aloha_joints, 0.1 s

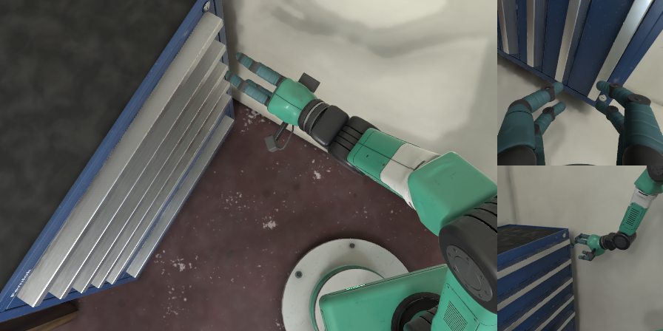R joints -14 21 129 -28 -43 -9, 600 222 171, 78 53 -34, 4 51 86, 49, tips 18 -33 147, 18 33 147, -18 33 147, -18 -32 147. Torso joints 592. Camera 298 293 964, 17 -4 -99, -24 -97 0
[-0.252, 0.373, 2.255, -0.489, -0.747, -0.159, 0.39, 0.018, -0.033, 0.147, 0.018, 0.033, 0.147, -0.018, 0.033, 0.147, -0.018, -0.032, 0.147, 0.592]

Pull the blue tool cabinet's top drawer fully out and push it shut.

[-0.228, 0.445, 2.243, -0.548, -0.933, -0.027, 0.39, 0.018, -0.033, 0.147, 0.018, 0.033, 0.147, -0.018, 0.033, 0.147, -0.018, -0.033, 0.147, 0.592]
